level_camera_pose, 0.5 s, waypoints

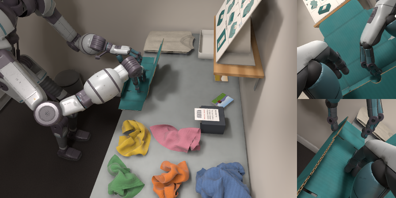R -114 905 1020, 8 100 0, 19 -1 98, 72, tips 22 12 153, 29 104 155, 6 104 155. L -153 853 1154, 50 86 -7, -85 51 13, 68, tips 21 -11 153, 30 -99 155, 6 -100 154. Base. Camera 1728, -5 71 70, 100 7 0
R471726505508600500519499598072t500500500i500500500m500500500 L462713539550586493415551513068t500500500i500500500m500500500 B500500500

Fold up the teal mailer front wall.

R471730505507600498519500598072t500501500i502502501m500500499 L469715537545589494412546513045t502486500i501500500
